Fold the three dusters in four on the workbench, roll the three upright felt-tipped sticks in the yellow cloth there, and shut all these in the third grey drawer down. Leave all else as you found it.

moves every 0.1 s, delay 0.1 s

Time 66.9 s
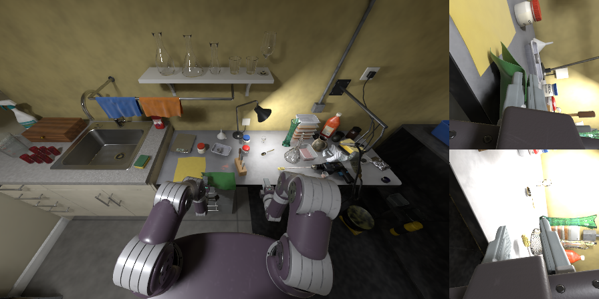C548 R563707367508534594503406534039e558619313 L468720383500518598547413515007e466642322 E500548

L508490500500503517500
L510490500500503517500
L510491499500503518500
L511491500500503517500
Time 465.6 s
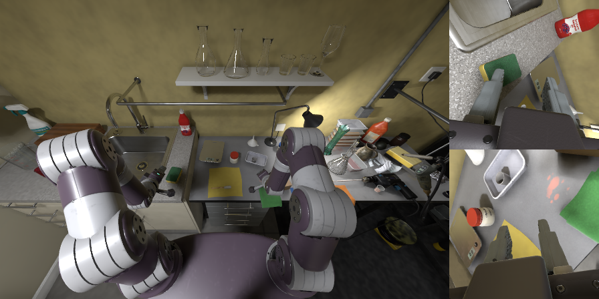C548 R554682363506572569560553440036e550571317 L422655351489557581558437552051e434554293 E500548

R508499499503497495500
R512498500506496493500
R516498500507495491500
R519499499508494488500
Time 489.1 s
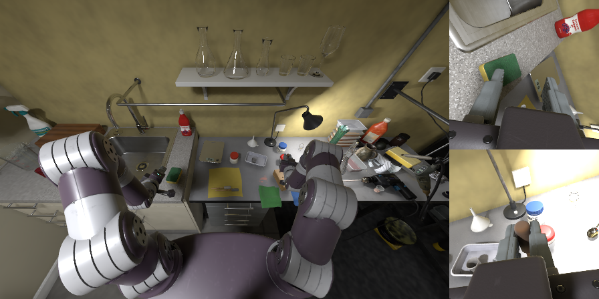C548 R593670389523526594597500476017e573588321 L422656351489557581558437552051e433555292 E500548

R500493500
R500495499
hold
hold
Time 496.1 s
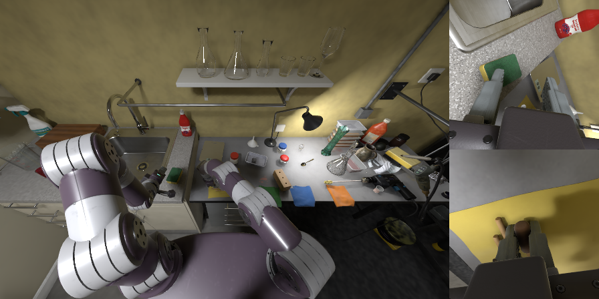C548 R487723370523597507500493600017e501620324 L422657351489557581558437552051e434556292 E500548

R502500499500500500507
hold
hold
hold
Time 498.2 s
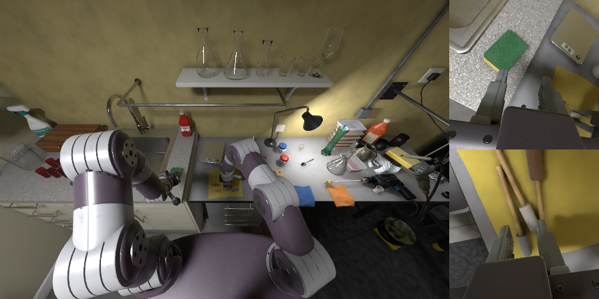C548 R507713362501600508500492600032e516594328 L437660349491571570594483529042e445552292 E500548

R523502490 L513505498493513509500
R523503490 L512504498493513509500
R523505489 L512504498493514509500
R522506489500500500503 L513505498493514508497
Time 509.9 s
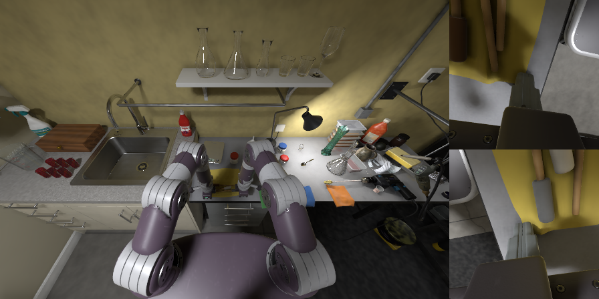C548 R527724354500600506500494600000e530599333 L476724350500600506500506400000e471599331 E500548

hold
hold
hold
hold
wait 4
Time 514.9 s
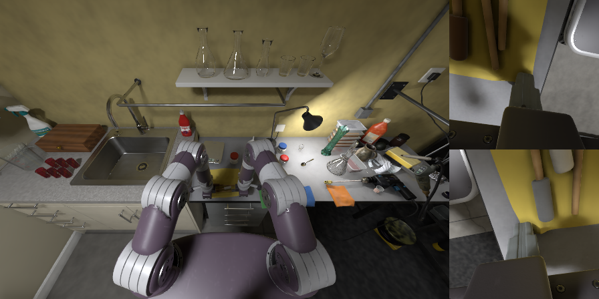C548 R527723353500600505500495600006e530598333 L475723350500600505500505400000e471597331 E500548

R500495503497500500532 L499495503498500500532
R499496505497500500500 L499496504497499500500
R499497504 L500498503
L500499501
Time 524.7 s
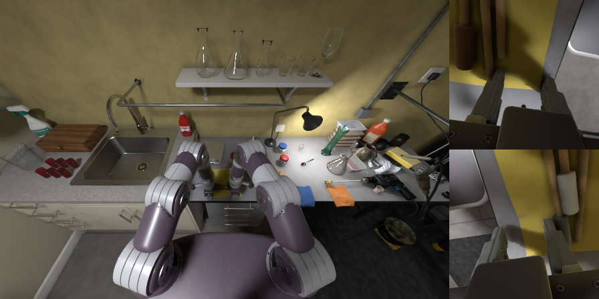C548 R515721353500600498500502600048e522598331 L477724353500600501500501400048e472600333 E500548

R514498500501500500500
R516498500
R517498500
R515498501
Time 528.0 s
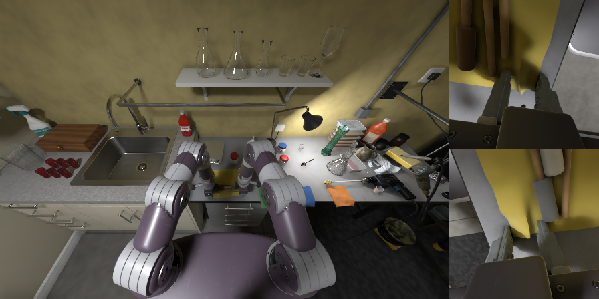C548 R527724357500600501500499600033e531600334 L477724353500600501500501400033e472600333 E500548

hold
hold
hold
hold
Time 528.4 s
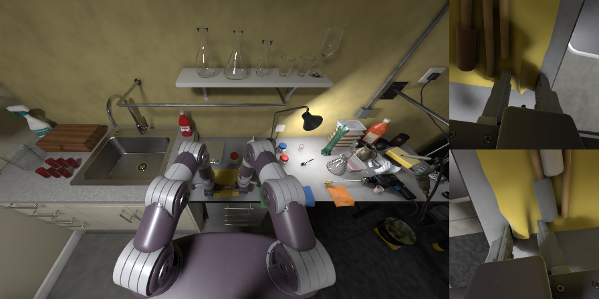C548 R527724357500600501500499600033e531600334 L477724353500600501500501400033e472600333 E500548

hold
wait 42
R500501498500500499495 L499501498500500500495
hold
hold
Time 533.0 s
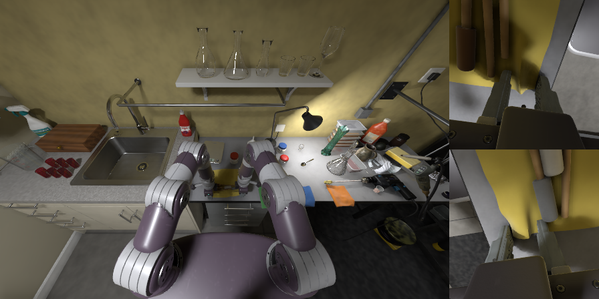C548 R527724357500600501500499600028e530600334 L477724353500600501500501400028e472600333 E500548

L500501499
hold
hold
hold
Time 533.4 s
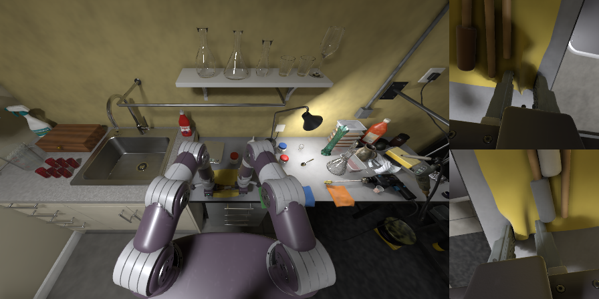C548 R527724357500600501500499600028e530600334 L477724353500600501500501400028e472600333 E500548

hold
hold
hold
hold
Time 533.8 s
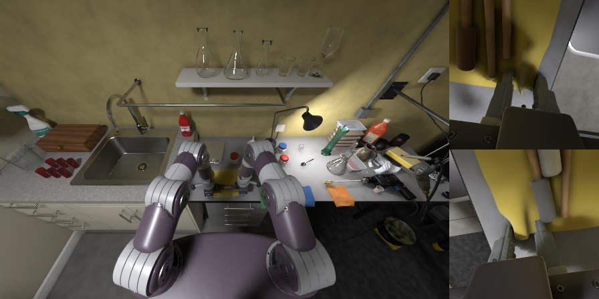C548 R527724357500600501500499600028e530600334 L477724353500600501500501400028e472600333 E500548

hold
hold
hold
hold
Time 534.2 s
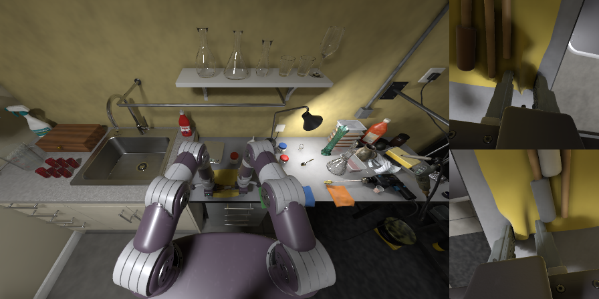C548 R527724357500600501500499600028e530600334 L477724353500600501500501400028e472600333 E500548

hold
hold
hold
hold
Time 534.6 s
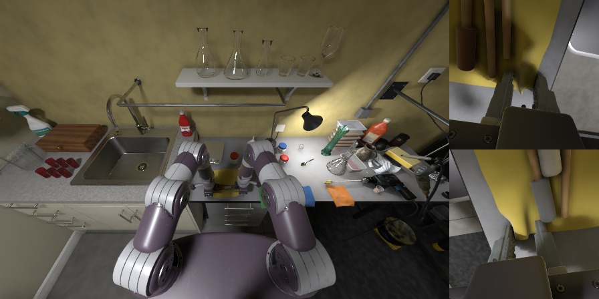C548 R527724357500600501500499600028e530600334 L477724353500600501500501400028e472600333 E500548

hold
hold
hold
hold
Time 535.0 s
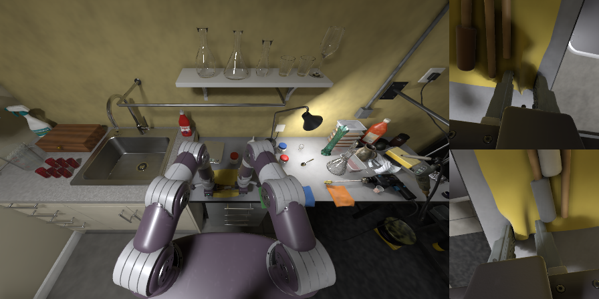C548 R527724357500600501500499600028e530600334 L477724353500600501500501400028e472600333 E500548

hold
hold
hold
hold
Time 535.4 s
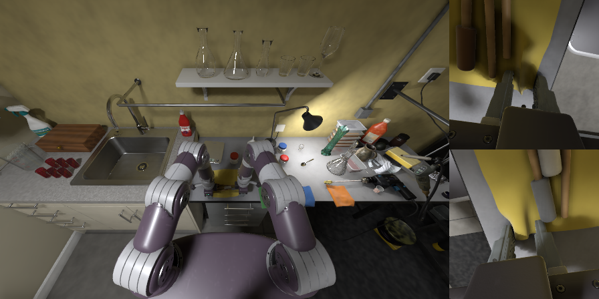C548 R527724357500600501500499600028e530600334 L477724353500600501500501400028e472600333 E500548

hold
hold
hold
hold
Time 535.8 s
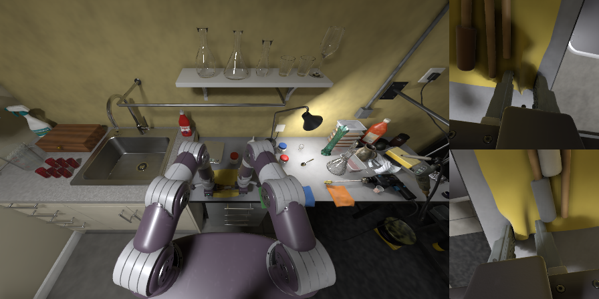C548 R527724357500600501500499600028e530600334 L477724353500600501500501400028e472600333 E500548

hold
hold
hold
hold
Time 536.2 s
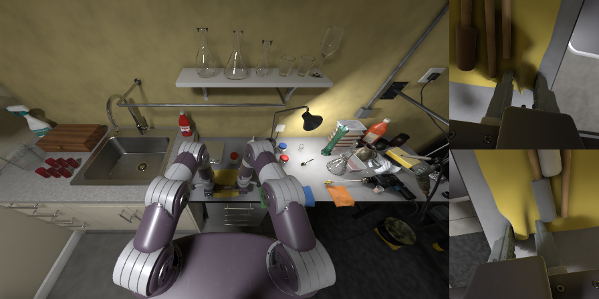C548 R527724357500600501500499600028e530600334 L477724353500600501500501400028e472600333 E500548

hold
hold
hold
hold
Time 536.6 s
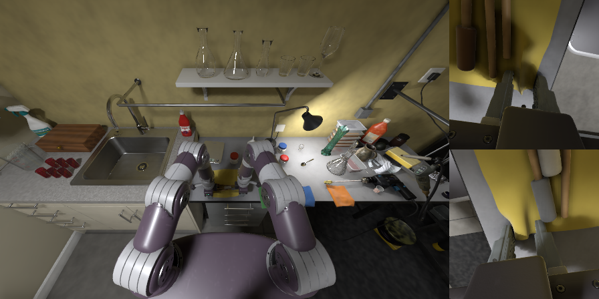C548 R527724357500600501500499600028e530600334 L477724353500600501500501400028e472600333 E500548

hold
hold
hold
hold
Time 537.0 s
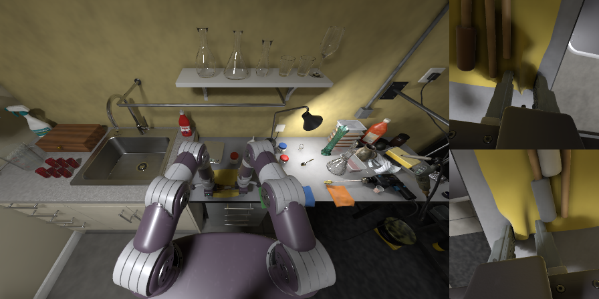C548 R527724357500600501500499600028e530600334 L477724353500600501500501400028e472600333 E500548

hold
hold
hold
hold
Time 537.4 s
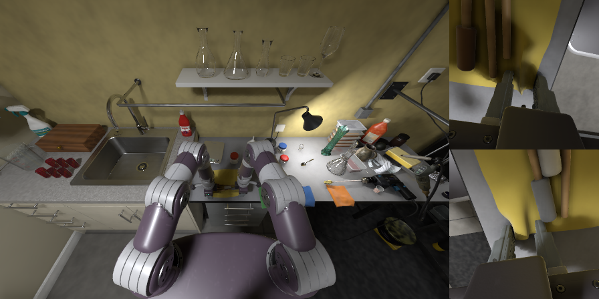C548 R527724357500600501500499600028e530600334 L477724353500600501500501400028e472600333 E500548

hold
hold
hold
hold
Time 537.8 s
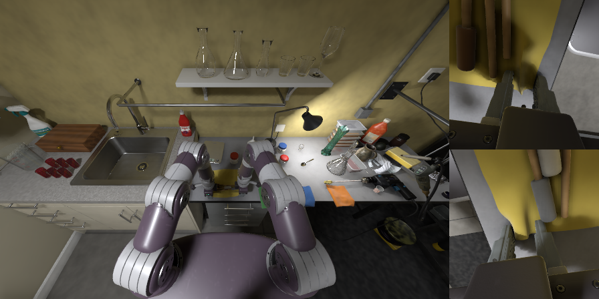C548 R527724357500600501500499600028e530600334 L477724353500600501500501400028e472600333 E500548

hold
hold
hold
R500501498499500500492 L500501499499500500492
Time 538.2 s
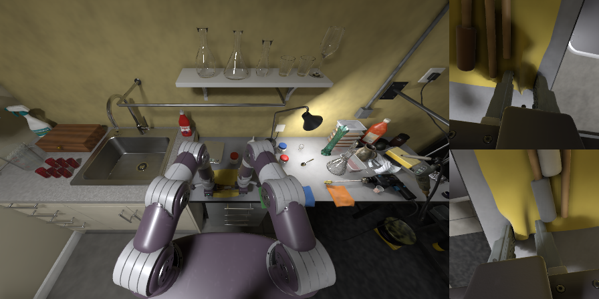C548 R527724357500600501500499600028e530600334 L477724353500600501500501400028e472600333 E500548

hold
L500501498500500500497
R501501499500500500497
hold
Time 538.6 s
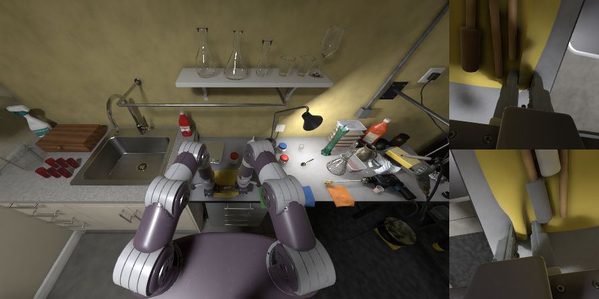C548 R527724357500600501500499600017e530600334 L477724353500600501500501400017e472600333 E500548

R500501498
hold
R500501498499499500492 L500501499499500500493
hold
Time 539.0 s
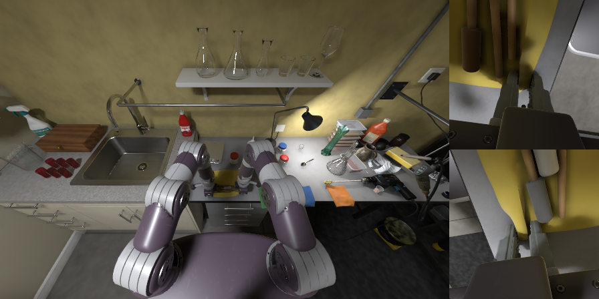C548 R527724357500600501500499600011e530600334 L477724353500600501500501400011e472600333 E500548

R500501498500500500496 L499501499500500500496
hold
R501501498500500500497 L500501498500500500497
hold
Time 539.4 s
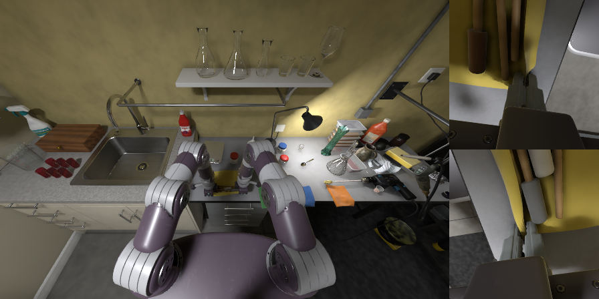C548 R527724357500600501500499600007e530600334 L477724353500600501500501400002e472600333 E500548

hold
hold
R501501499499500500497
hold
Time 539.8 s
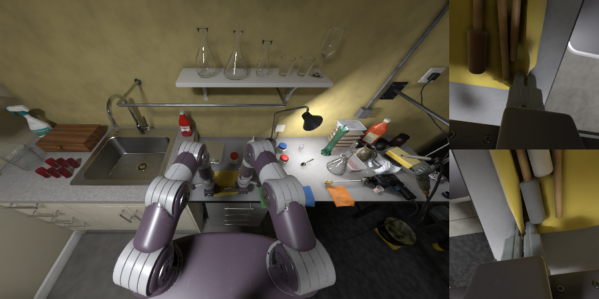C548 R527724357500600501500499600002e531600334 L478724353500600501500501400002e472600333 E500548

hold
hold
R500501499500500499497
hold
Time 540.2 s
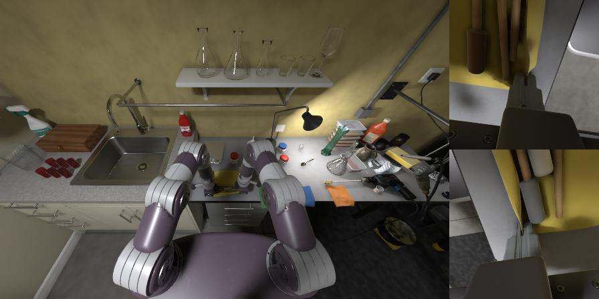C548 R527724357500600500500500600002e531600334 L478724353500600501500501400002e472600333 E500548

hold
hold
hold
hold
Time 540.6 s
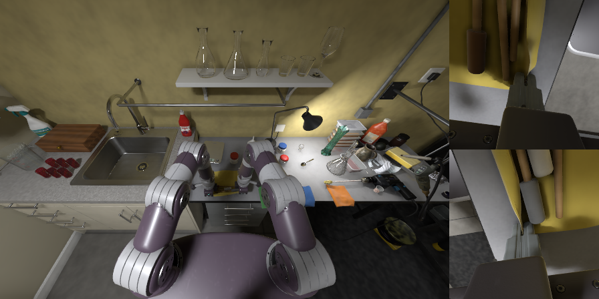C548 R527724357500600501500499600002e530600334 L477724353500600501500501400002e472600333 E500548

hold
hold
hold
hold
hold
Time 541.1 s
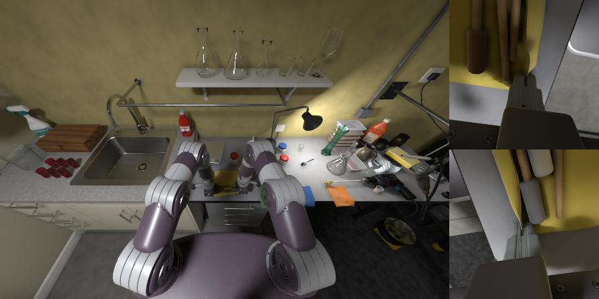C548 R527724357500600501500499600002e530600334 L477724353500600501500501400002e472600333 E500548

hold
hold
hold
hold
hold
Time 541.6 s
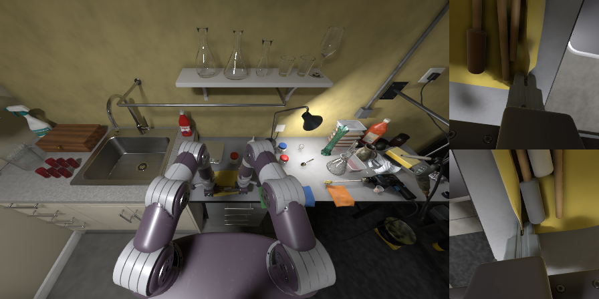C548 R527724357500600501500499600002e530600334 L477724353500600501500501400002e472600333 E500548

R501500499 L499500499
R500499499 L499499499499500500500
R500496499499500500500 L500497499
R500494500498500500500 L500494500499500500500
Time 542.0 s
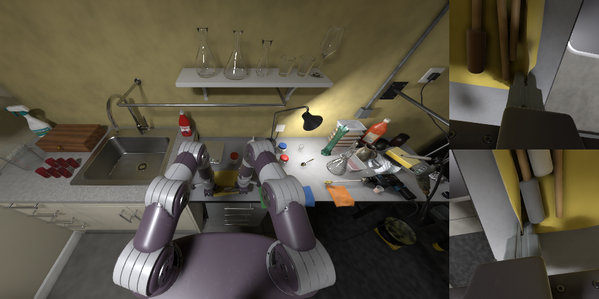C548 R527724356500600500500500600002e530600334 L477724353500600500500500400002e472600333 E500548

R501493501498500500500 L500493501498500500500
R501493501498500500500 L499493501497500500500
R500493502497500500500 L499493502497500500500
R500493503497500500500 L499493503497500500500
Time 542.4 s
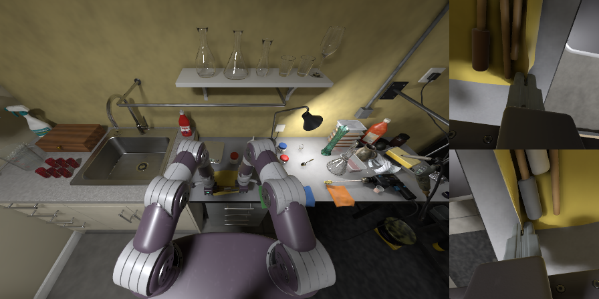C548 R527721357500600497500503600002e531599334 L477721353500600497500497400002e471598333 E500548

R500494503497500500500 L500494503497500500500
R500494504497500500500 L500494504497500500500
R501494504497500500500 L499495504497500500500
R501495504497500500500 L499495504497500500500
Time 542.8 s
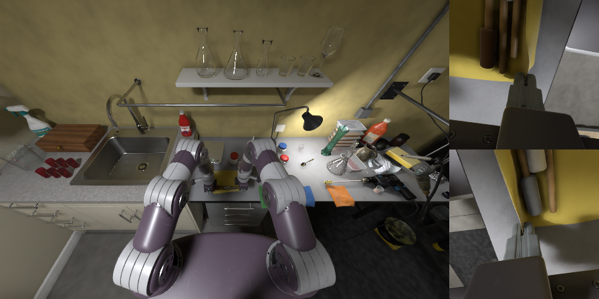C548 R527719359500600493499507600002e532598334 L477719355501600493500493400002e470597333 E500548

R500496504497500499500 L499495504497500500500
R500496504497500499500 L499496504497500500500
R500495505497500500500 L499496505497500500500
R501496505497500500500 L499497505497500501500
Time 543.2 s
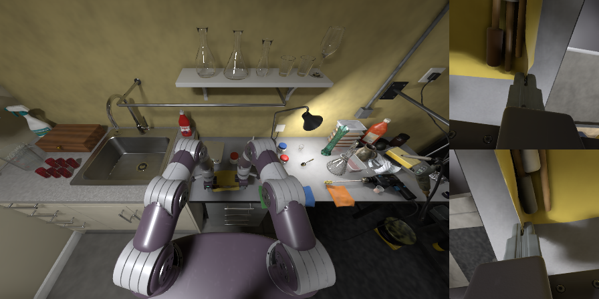C548 R527717361500599488500512599002e532599334 L477717357501599488500488401002e469598334 E500548

R501497505497500500500 L499497505497500501500
R501497505496500500500 L499497505496500500500
R501497504496500500500 L499498505496500500500
R500499504497500500500 L499499504497500500500
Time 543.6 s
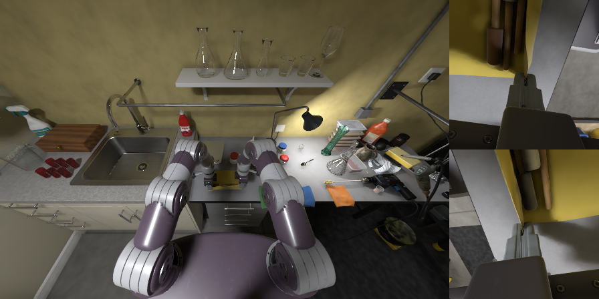C548 R527716364500599483500517599002e533601335 L477716360500598483500483402002e468600334 E500548

R500499503 L499499502
R501499501499500499500 L500499501499500500500
hold
hold
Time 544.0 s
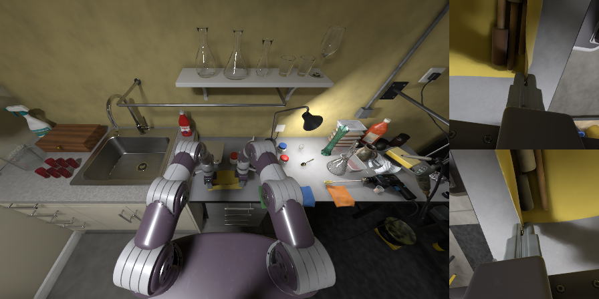C548 R527716365500598480500520598002e533603336 L477716361501598479500479402002e468602335 E500548

R501499499500500500500 L499499499
hold
hold
hold
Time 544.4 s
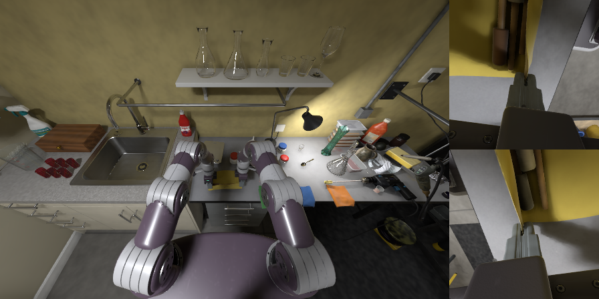C548 R527715365500598479500521598002e533603336 L477716362501598479500479402002e468602335 E500548

hold
R501500501 L499499500
R501500502 L499499502
R501500503 L499500504499500501500
R501500504 L499500505
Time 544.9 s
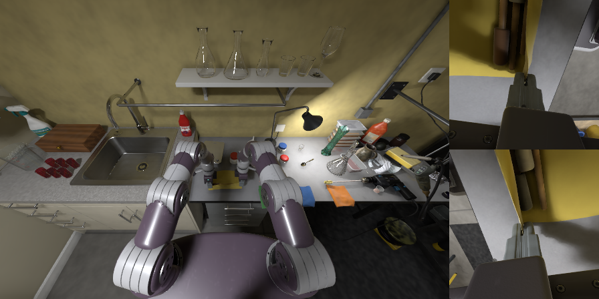C548 R527716366500598479500521598002e533604336 L477715362501598479500479402002e468602335 E500548

R501500505 L499500506
R501500506 L499500506500500500500
R501500506 L499501506499500500500
R501500506 L499501507
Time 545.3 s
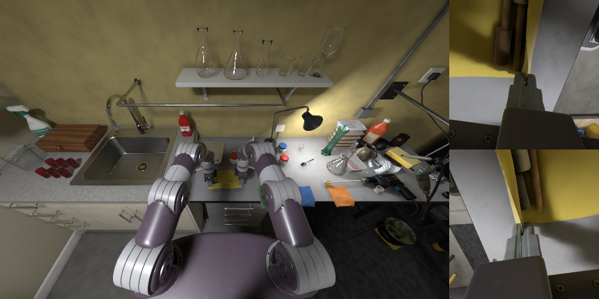C548 R527716368500598479500521598002e533606336 L477716365500598478501478402002e468605336 E500548

R501502506501500500500 L499502506
R501503506 L499502507
R501503506502500500500 L499503506
R501503506 L499503506
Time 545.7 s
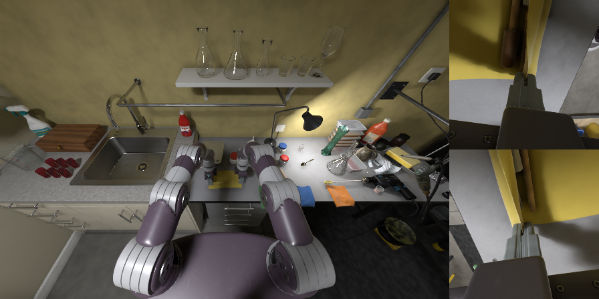C548 R527717372500598480500520598002e533609337 L477717369501597477500477403002e467609336 E500548

R501503505 L499504505501500500500
R501503505502500500500 L499504505502500500500
R501503503 L499503503
R501502502 L499502501
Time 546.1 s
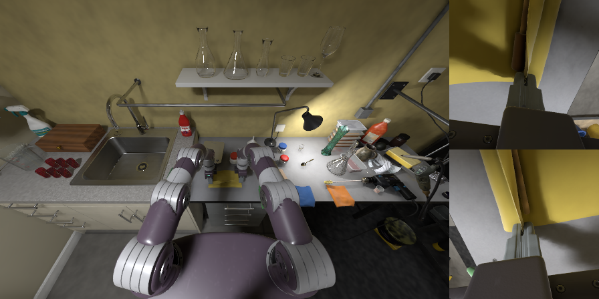C548 R527718374500598482500518598002e534612337 L477719371501598478500478402002e467612336 E500548

L499501500
R501500499
hold
hold
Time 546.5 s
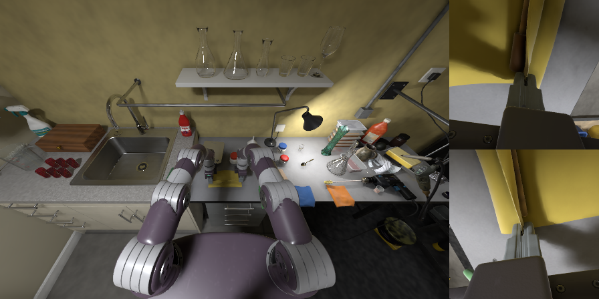C548 R527719375500598482500518598002e534613337 L477719372501598479500479402002e467613337 E500548

R501499499500500499514 L499499499501500501514
R501499499500500499512 L499499499501500501512
L499499499500501500500
hold
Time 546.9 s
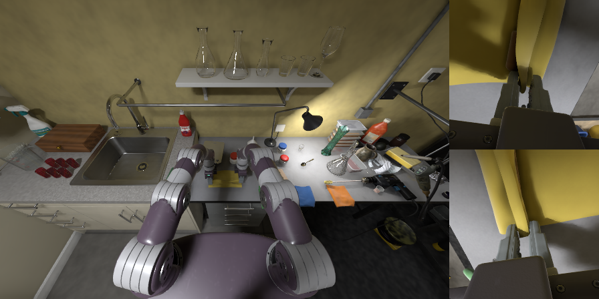C548 R527719375500598482500518598014e534613337 L477719372500598479501479402014e467613336 E500548

R500499500502500500514 L500499500501500500514
R500499503503500500500 L500499503504500500500
R499498506504500500512 L500498506506500500512
R499498507505500500500 L500498507506500500500
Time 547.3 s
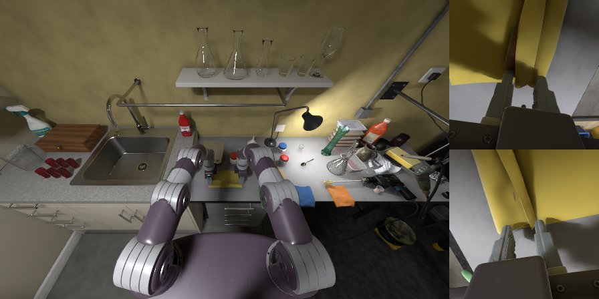C548 R527719376500599484500516599028e534612337 L477719373500598481500481402028e467612336 E500548

R500498508505500501504 L500498508505500500504
R500498509505500501500 L500499509505500500500
R500499507504500500500 L500499507504500500500
hold
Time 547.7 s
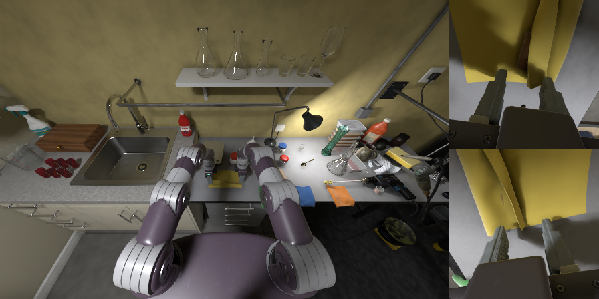C548 R527719380500600491500509600044e534611337 L477719377501599489500489401044e467611336 E500548

hold
R500499499
hold
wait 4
R500496499501500500505 L500496497500500500505
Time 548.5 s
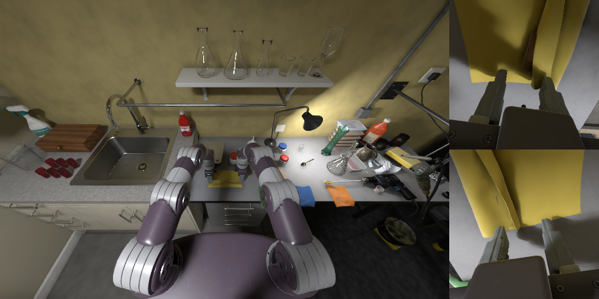C548 R527719381500600493500507600044e534611337 L477719378501600491500491400044e467611336 E500548

R501493499501500500514 L501493496500500500514
R502491498501500500500 L502493495499500500500
R503491497502500500510 L503494494498500500508
R506493496503500500500 L507496492497500500500
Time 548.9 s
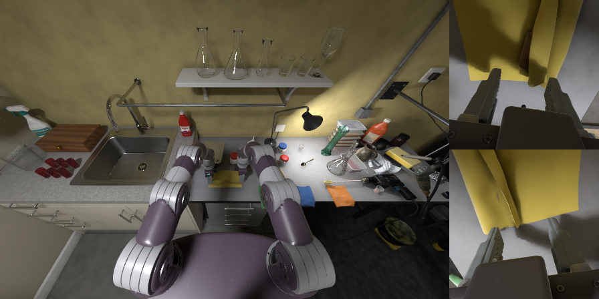C548 R528717381500600494500506600058e534609337 L477717377501600490500490400058e467609336 E500548

R510495495503500500509 L511498491496500500509
R513496492502500500500 L514500492496500500500
R514497491502500500508 L514500493496500500500
R513498491502500500500 L510502494
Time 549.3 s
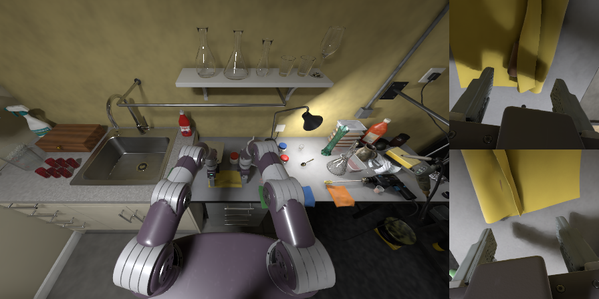C548 R532715379500600498500502600077e536603336 L482717374500599485500485401075e470609336 E500548

R512498491501500500506 L506504495498500500500
R511499492 L504505497
R509499492 L503507498
R507499494 L501506499
